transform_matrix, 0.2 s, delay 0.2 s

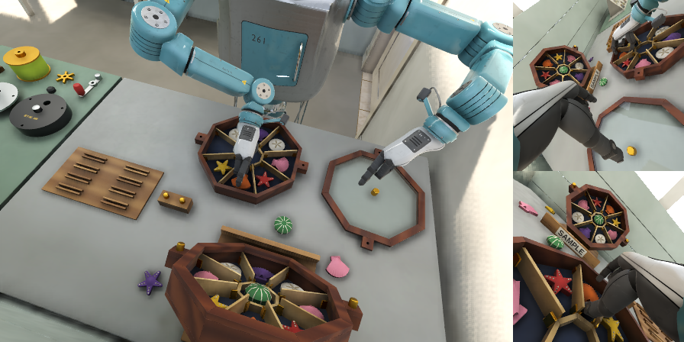R 532 24 36, 40 -1 -92, 92 -2 40, 32, tips 16 14 125, 15 79 125, 6 44 65. L 479 352 132, 0 0 -100, -70 71 0, 71, tips 15 12 123, 15 -105 124, 6 -44 74. Base. Camera 885 115 629, -54 -8 -84, -26 96 7
right matrix: 0.021 0.917 0.398 0.532 1.000 -0.019 -0.009 0.024 -0.001 0.398 -0.917 0.036; gripper: 0.032; thumb: 0.016 0.014 0.125; index: 0.015 0.079 0.125; middle: 0.006 0.044 0.065
left matrix: -0.711 -0.703 0.003 0.479 -0.703 0.711 -0.001 0.352 -0.002 -0.003 -1.000 0.132; gripper: 0.071; thumb: 0.015 0.012 0.123; index: 0.015 -0.105 0.124; middle: 0.006 -0.044 0.074
base: 0.000 0.000 0.000

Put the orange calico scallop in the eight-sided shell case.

right matrix: -0.031 0.926 0.375 0.525 0.999 0.035 -0.003 0.011 -0.016 0.375 -0.927 0.073; gripper: 0.034; thumb: 0.015 0.012 0.125; middle: 0.006 0.044 0.068
left matrix: -0.582 -0.813 0.003 0.515 -0.813 0.582 -0.001 0.344 -0.001 -0.003 -1.000 0.124; gripper: 0.047; thumb: 0.015 -0.005 0.124; index: 0.015 -0.088 0.125; middle: 0.006 -0.043 0.075
